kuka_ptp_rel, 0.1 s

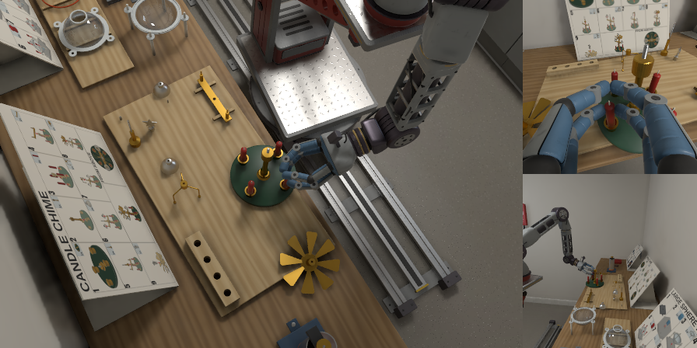R joints 32 49 128 63 -67 88, 569 -446 103, -5 -93 -36, -100 6 -2, 0, tips 18 -6 146, 18 7 146, -18 13 147, -18 -13 147. Torso joints 496. Base. Camera 928 -747 1143, -34 22 -92, 39 92 7

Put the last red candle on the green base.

PTP_REL {A1 0.00, A2 0.34, A3 -0.12, A4 -0.08, A5 -0.10, A6 0.21}
GRIP(0.5)
